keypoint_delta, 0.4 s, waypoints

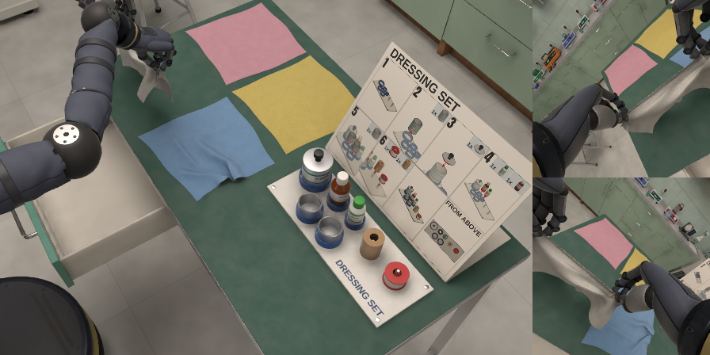R -255 910 962, 0 100 1, 76 0 65, 0, tips 15 44 122, 26 54 125, 5 56 124, -10 43 56, -22 42 51. L -359 912 1119, 0 100 1, -90 0 -44, 0, tips 17 -46 125, 22 -59 125, 2 -46 125, -12 -48 121, -27 -50 110. Base. Camera 1895, 0 82 58, 100 0 0

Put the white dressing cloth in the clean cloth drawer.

R430513360497500497504500502t503525487i494486494m500489494r499500500l500500500 L429513361t503468484i498515494m502507496r500500500l500499500 B500500500
